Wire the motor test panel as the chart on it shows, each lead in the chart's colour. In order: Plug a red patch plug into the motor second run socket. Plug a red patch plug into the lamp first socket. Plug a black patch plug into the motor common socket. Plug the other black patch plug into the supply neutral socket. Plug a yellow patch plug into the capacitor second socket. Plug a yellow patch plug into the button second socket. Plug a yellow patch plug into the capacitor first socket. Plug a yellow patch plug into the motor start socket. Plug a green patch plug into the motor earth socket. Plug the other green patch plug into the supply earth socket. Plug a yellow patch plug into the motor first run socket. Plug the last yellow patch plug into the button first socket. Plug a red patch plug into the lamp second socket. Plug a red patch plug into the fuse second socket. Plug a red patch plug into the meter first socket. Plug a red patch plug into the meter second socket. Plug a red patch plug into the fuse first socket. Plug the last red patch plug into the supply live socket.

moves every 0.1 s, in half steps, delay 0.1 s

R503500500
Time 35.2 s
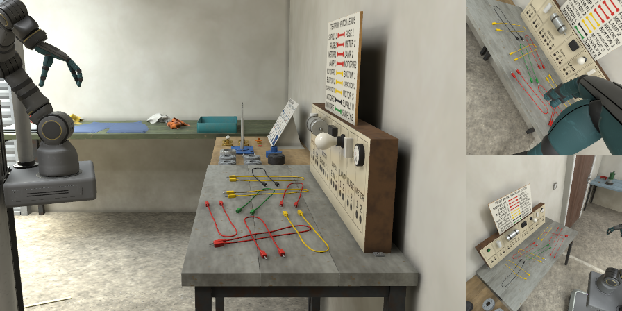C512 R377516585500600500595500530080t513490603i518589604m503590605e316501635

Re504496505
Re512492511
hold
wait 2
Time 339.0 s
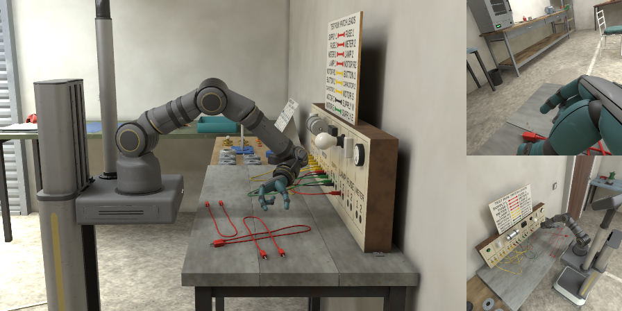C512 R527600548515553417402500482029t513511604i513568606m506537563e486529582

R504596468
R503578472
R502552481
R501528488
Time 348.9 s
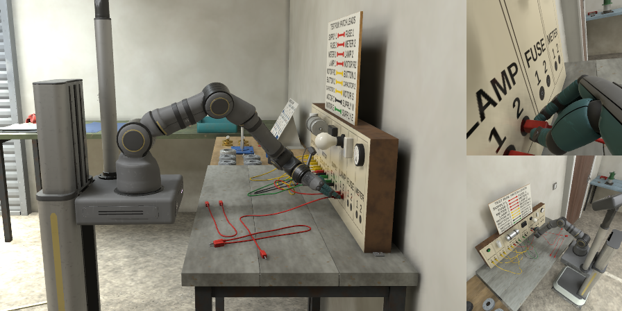C512 R578604598584554494493500400000t510531603i513549606m505534554e488530598

hold
hold
hold
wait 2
Rt503516494i503483493
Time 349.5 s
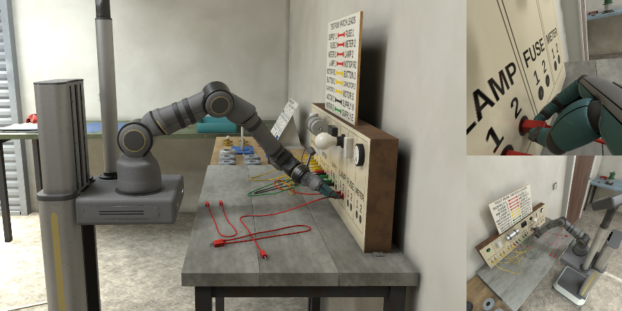C512 R578604598584554494493500400000t512530604i516549606m504534554e487530598

Rt499500500i500499500
R501500498t500499500i499501500
Rt500499500i499501500
Rt500499499i499501499
Rt500498499i499502499
Rt501491500i499509499m500500502
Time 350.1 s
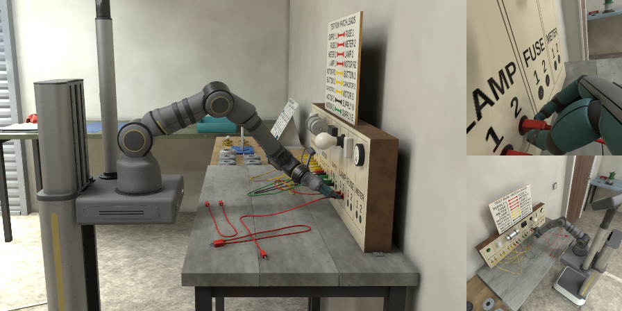C512 R578604598584554495494500400002t511528603i514551606m504534554e487530598

Rt501486501i499514500m501502505
Rt501485501i499515500m501501504
Rt501488501i500509500m500501504
Rt501489501m500502504
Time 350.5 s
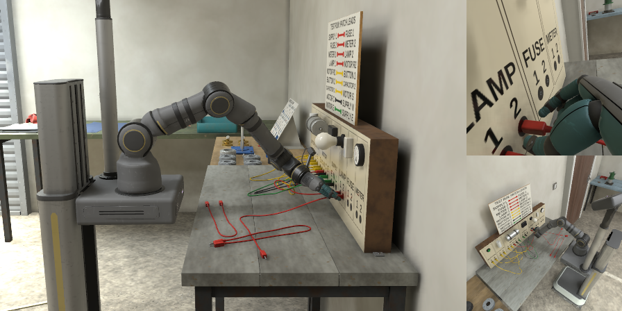C512 R578604597584554494493500400020t512518604i512566605m505535558e487529598

Rt501489500
Rt501489500
Rt500489500m500500501
hold
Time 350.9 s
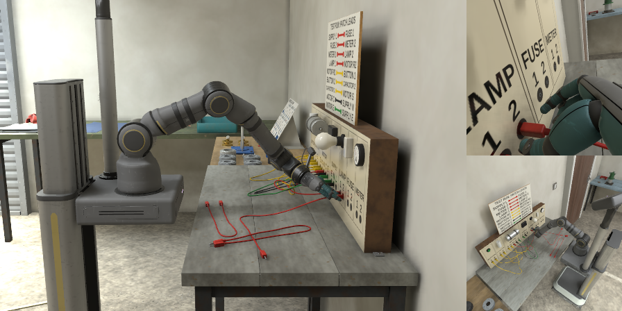C512 R578603597584554495494500400026t515513605i513568605m505537562e487529598

Rt497491499
hold
Rt496491499
R488496506
R468484503t495490500
R435470496500496510500
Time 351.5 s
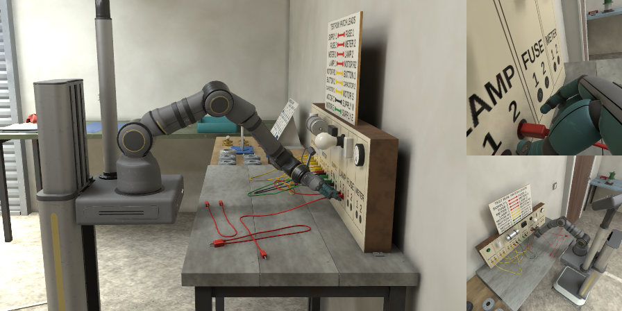C512 R578603597584554495493500400027t515512604i513568605m505536562e487529597

R403458482501490526500t495491499
R379454464501484546500t496493499
R366460445499480564500t500503500
R366470435498478576500t502507501
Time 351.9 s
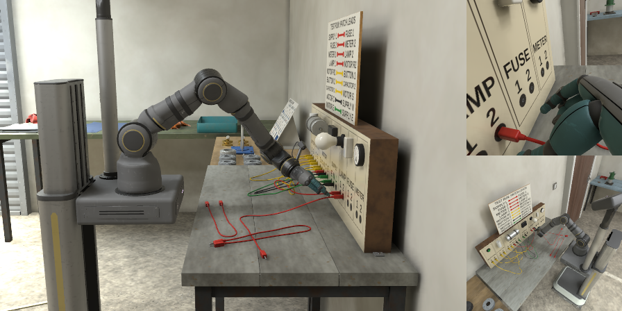C512 R564598595577564499499500400036t510503604i513568605m505536562e476513593

R374482428496474582500t502507501
R382492427494474585500
R390498427492472587500
R395504426488472589500
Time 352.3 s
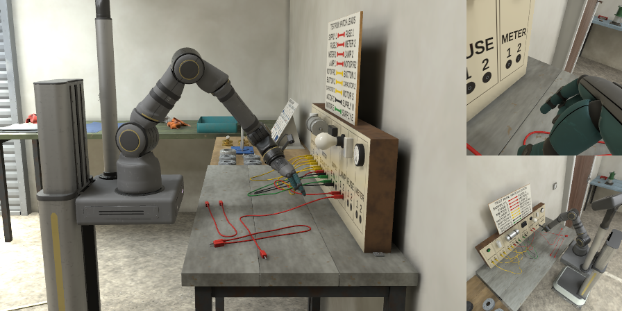C512 R545596584545589504511499401029t512510605i513568605m505536562e463502587

R398506429487472588500
R400510427482472587500
R397514428479474584500
R392518424475474584500e502506474
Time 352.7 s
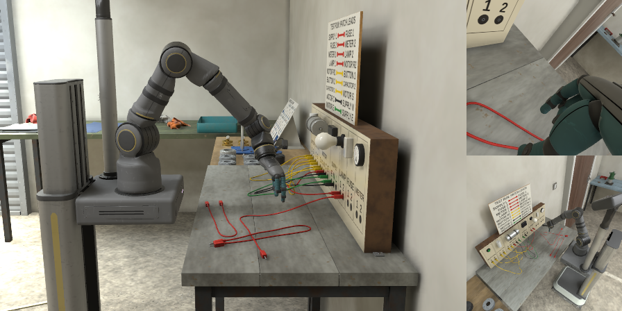C512 R528597574502600500525500403029t512510605i513568605m505536562e459501584

R384526421474474581500
R380536420475476574500
R380550420478480559500
R392560431483486542500
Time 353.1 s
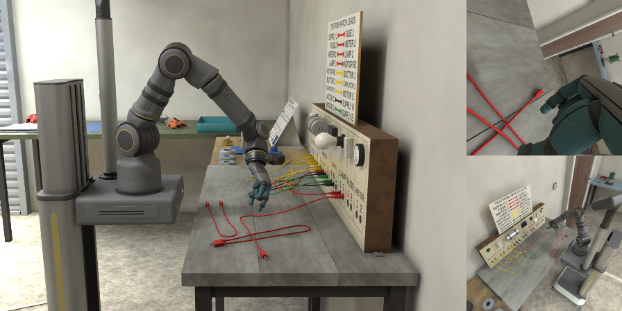C512 R510601562464592485538500407029t512510605i513568605m505536562e460502581

R414566445
R439558464
R466538479
R484520491
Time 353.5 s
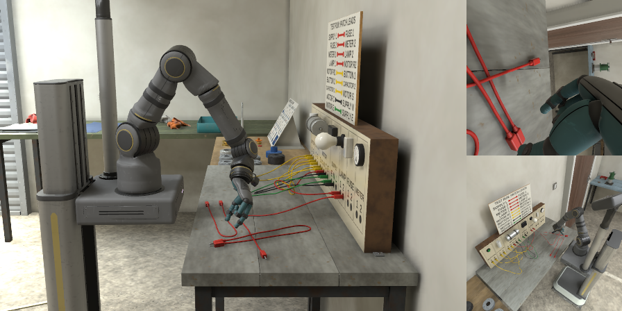C512 R496610553452585478542500409029t512510605i513568605m505536562e462504578

hold
hold
hold
hold
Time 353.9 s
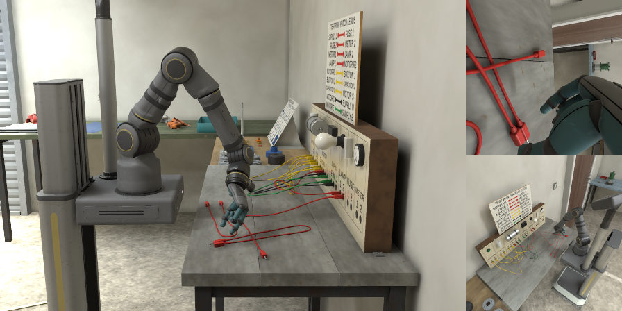C512 R495612553452585478542500409029t512510605i513568605m505536562e463504577

R490502503498498506500t501503500i500495500
R480504503493498512500
R468512506489496522500t501504500i500495500
R464520505486494529500t500504500i500496500
R468528506484494531500t500504500
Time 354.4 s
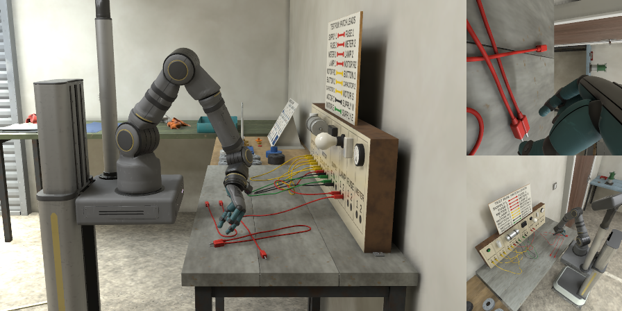C512 R491613553446580474544500410022t513514605i513562605m505536562e465506578

R475532504487494528500i500497500
R486530502t501513497i501487497m500500499
R494526501t500503499i500497499m500501500
R496520502t500499500i500503500
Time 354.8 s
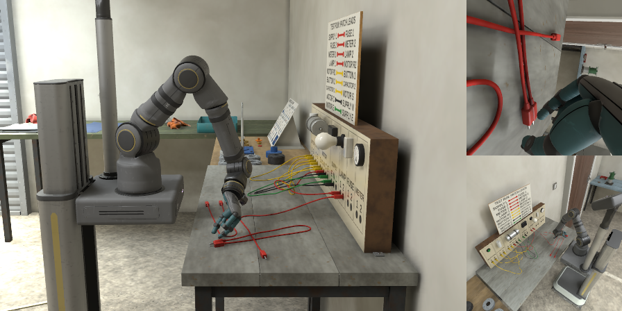C512 R488617553438572468546500411010t513522604i513554604m505536562e470510577

R496514505499500502500m500500501
R496510509
R492512514i500505502
R485512526
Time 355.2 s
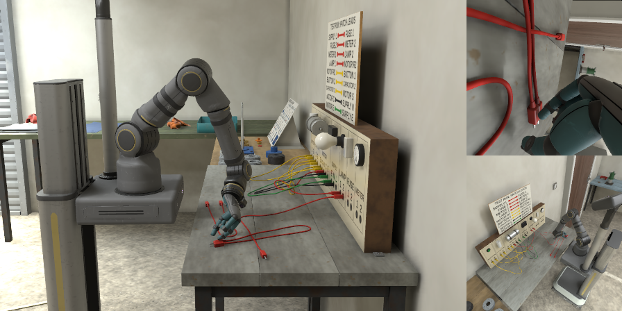C512 R488618555437571467546499411017t513519604i512559604m505537563e473513577

R478514536
R479514534
R484512525i502496500
R490508513i503491500
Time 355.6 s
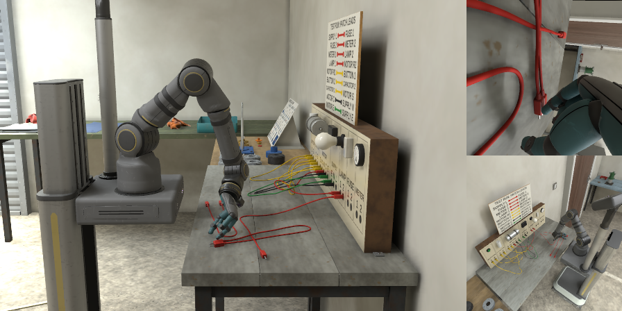C512 R486618559438570466546498411022t513518604i510570606m505537563e473513579

R494502505i504488499
R501488498508500496500i503491499
R507470498510500487500i500498499
R517460498514500478500i499501500
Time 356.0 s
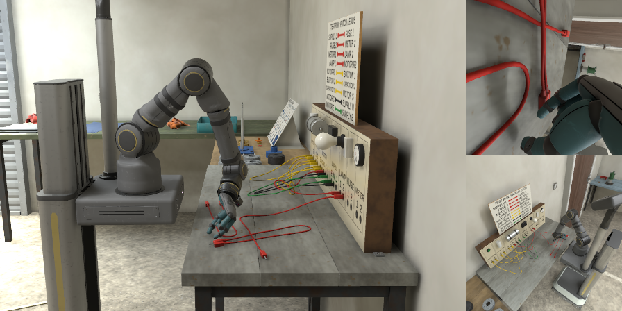C512 R485618560439572468546500411016t513518604i514558605m505537563e472511579

R527458498516500472500
R534464498516500472500
R534472498514500475500
R526482499508500483500
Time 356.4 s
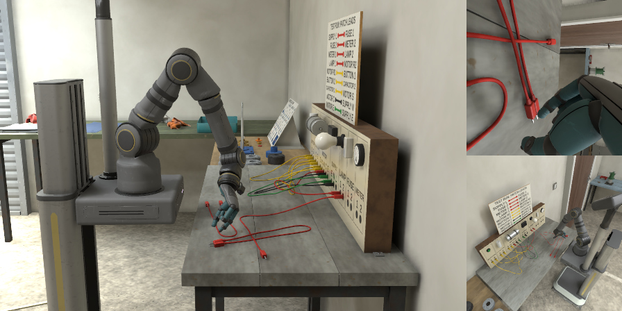C512 R489613560449582474546500411017t513518604i513559605m505537563e463504580

hold
R508496499
R504498498501500498500
hold
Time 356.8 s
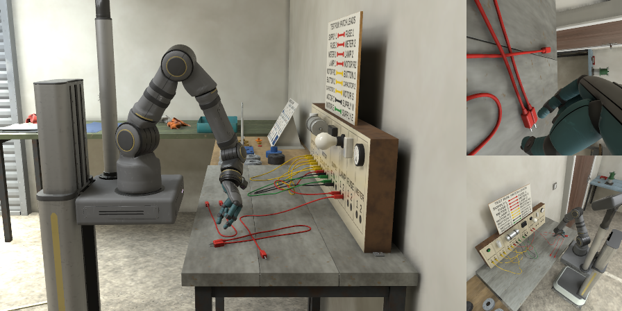C512 R491612560453585475546500411017t513518604i513559605m505537563e462503581

hold
R502484497500502500500t500497500i500504500
R509470492t500493500i500508500
R522470474500506500500
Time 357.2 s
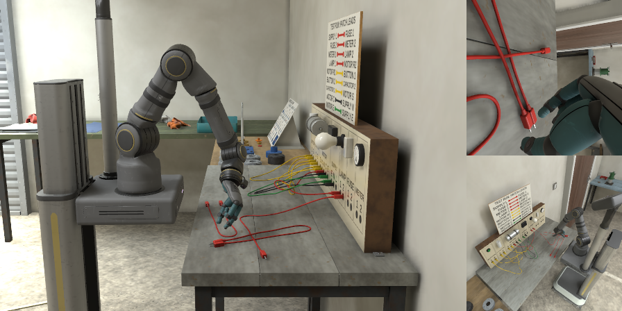C512 R492610559453585476546500411021t513516604i513563605m505537563e460502581

R531482458500508500500
R525508456500508500500
R512526464t500499500
R501530478
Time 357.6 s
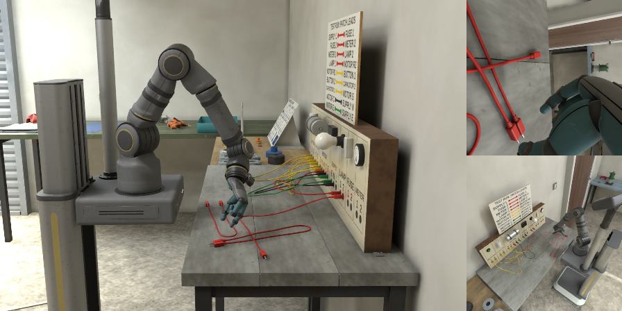C512 R495608555452585478542500409027t513512604i513567605m505537563e460502580

hold
hold
hold
R500500500
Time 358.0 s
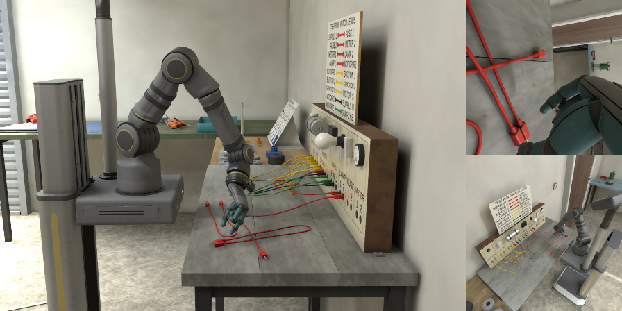C512 R495612553452585478542500409028t513511604i513567605m505537563e463504578

hold
R498500499t500503500i500498500
R493500492501500498500t500509500i500492500
R485502484502500497500t500512500i500488500
R475502476503498492500t500511500i500489500
R469504472504498491500t500503499i500496499
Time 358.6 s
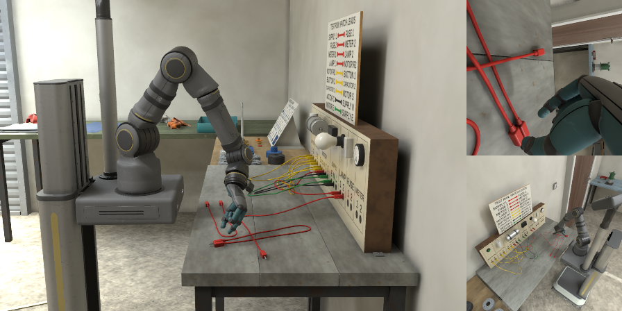C512 R493612551453586478542500409012t513522604i513557605m505537563e461503578

R467506470506496489500t501513496i501487496m500500498
R466510469507496488500t500502500i500497500m500500499
R467514468507496488500m500500501
R468516469506498489500t500502500i500499500m500500501
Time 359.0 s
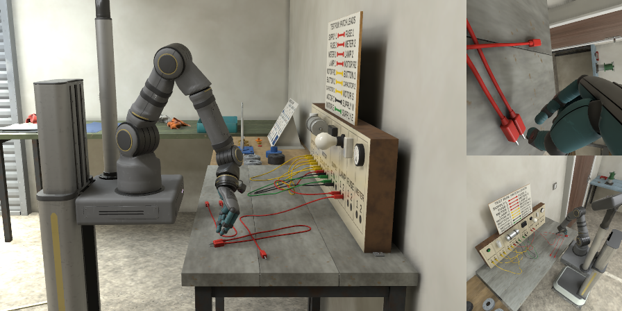C512 R489613547459589480544500410004t513527604i513551605m505536562e457501578

R473522472503498492500t502517494i503484493m500500498
R478528476t500501500i500499500m500501500
R485534484t500506498i500495498m500500499e515516474
R492534491t499492503i498509503m500500501e520520473
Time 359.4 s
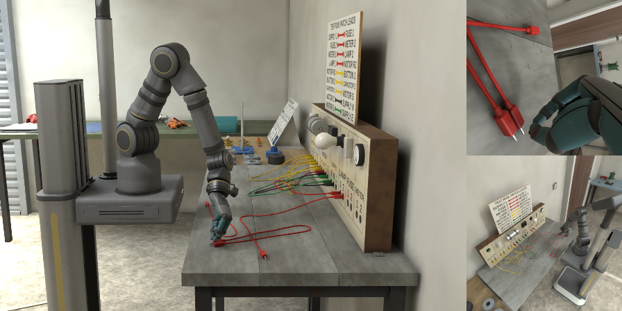C512 R485617543462590481545500411000t514533602i514545603m505537561e457502575

R495526496
Rm500500501
Rt500496501
R501502498
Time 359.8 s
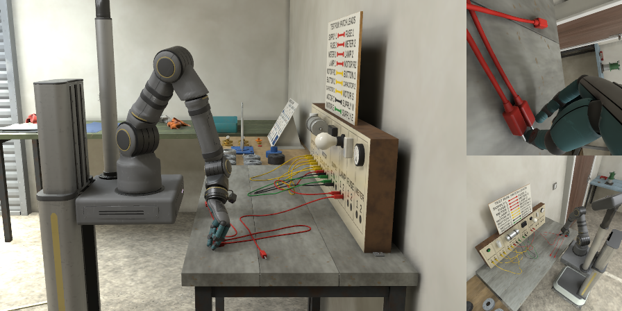C512 R484620543462591481545500411005t513527604i513552605m505537562e459504573

hold
hold
Rt500503500i499499500
Rt500506500i500497500
hold
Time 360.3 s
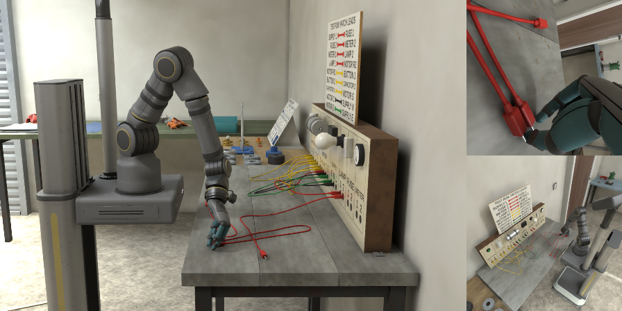C512 R485620542462591481545500411003t512528605i513552605m505537562e459504573

Rt501506500i501496500
Rt501506500i501495500
Rt501505500
Ri500494500
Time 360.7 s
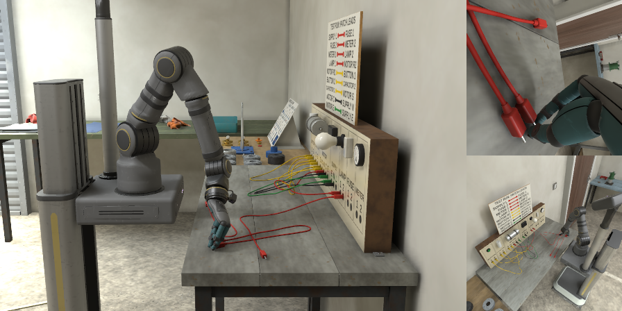C512 R485620542462591481545500411000t513535605i513549606m505537562e459504573

Ri501493499
Rt500504498i501495498
Rt501510496i502491496m500500498
Rt501515494i502487494m500500497
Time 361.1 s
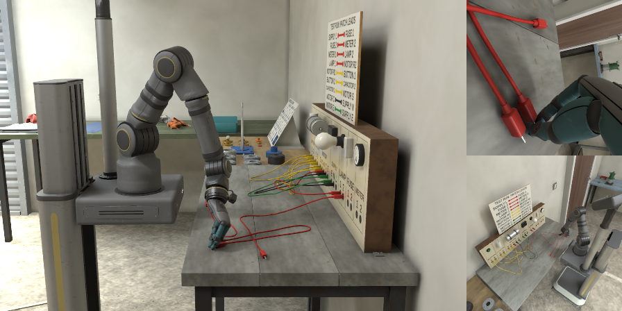C512 R485620542462591481545500411000t512536604i513547606m505537562e459504573

Ri503486494
Rt501505498i501494498m500500497
Rt502503499i500495498
Ri500495498m500500497
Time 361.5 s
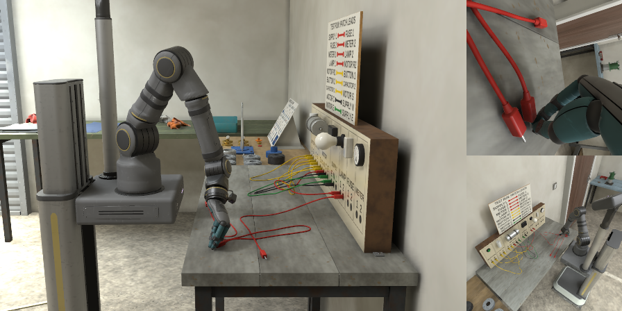C512 R484620542462591481545500411000t511539603i514545605m505537558e459504573

R501502498t503506498i501494498
R502500497t503508497i501492497
R506500492t503509497i501491497m500500499
R508500486t504510496i502490496m500500498
R509500482t504511496
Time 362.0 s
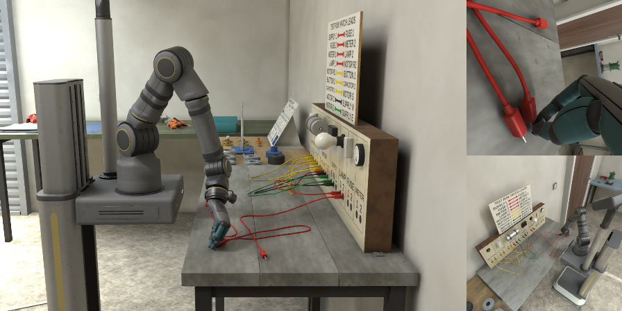C512 R485620542462591481545500411000t510538604i514545605m505537556e459504573

R510500480t504512495i502489495m500501498
R509502482i502489495
R509502484
Rm500500499
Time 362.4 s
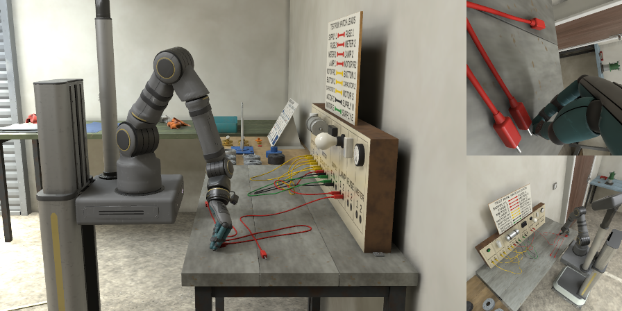C512 R486620539462590481545500411000t510539603i515544604m505538554e459504572

R505502494
Rt504511496i500490496
Rt504508497i500493497m500500499
Rt503501500i499500500
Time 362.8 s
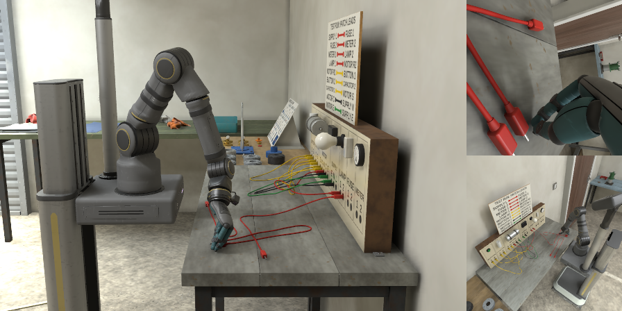C512 R487620538462591481545500411000t509539603i515543604m505538553e459505571

Rm500500501
R500500500t503501499i500501500
R500490503t502497500i500504501m500500503
R500480510t502487500i500511501m500499505
R503472520499500502500t501481501i499515501m500499507
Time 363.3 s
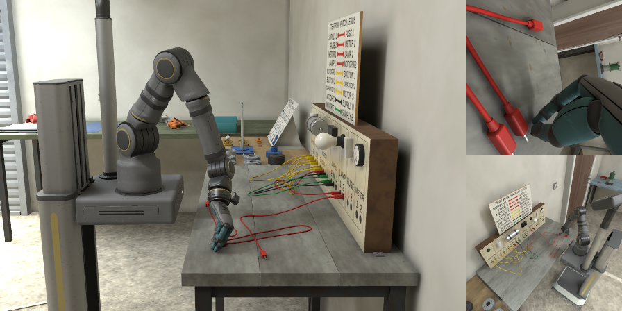C512 R487619539462591481545500411000t512533604i514549605m505537556e459504572

R503470532499500504500m500500505
R506476542t500491500m500500504
R507484548498500506500
R506492552
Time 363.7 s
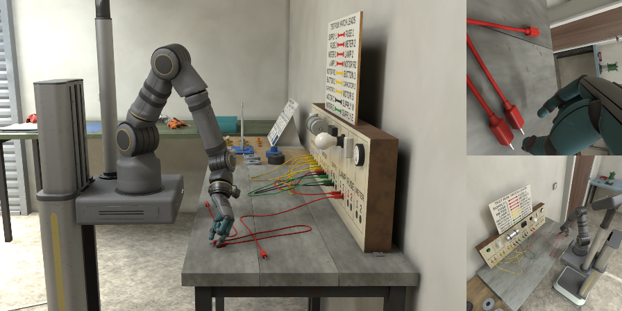C512 R487615544460590480545500411018t512518604i514561606m505537562e457502576

R504500551496500505500t501500500i499499499
R504510545
R504518535
R503522522500500503500
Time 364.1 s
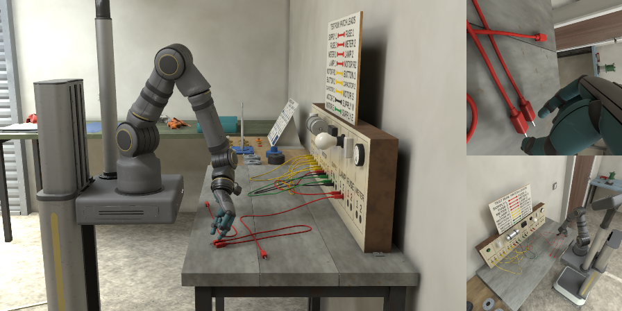C512 R488616551459589479545500411018t513518604i513560605m506537562e460502577

R502520511
R501516506
R500512503
R499510504
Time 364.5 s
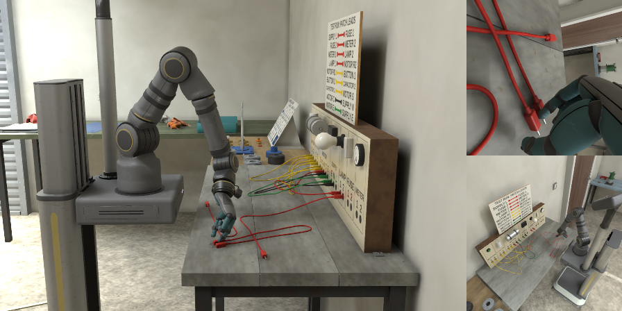C512 R488619553458588479545500411017t513518604i513559605m506537562e462504577

R497510508
R493506512
R491504516
R491502518
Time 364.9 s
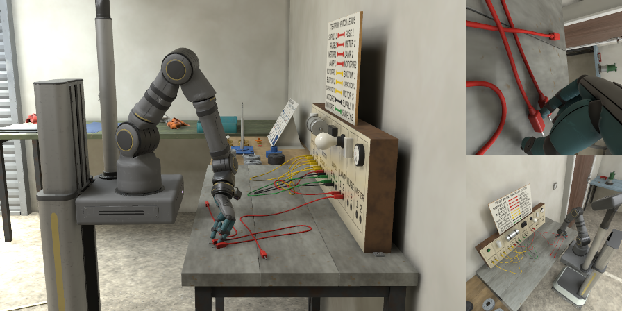C512 R487620554458588479545500411017t513518604i513560605m506537562e463505577

R491500518
R493496512
R498490506
R503482502499500502500
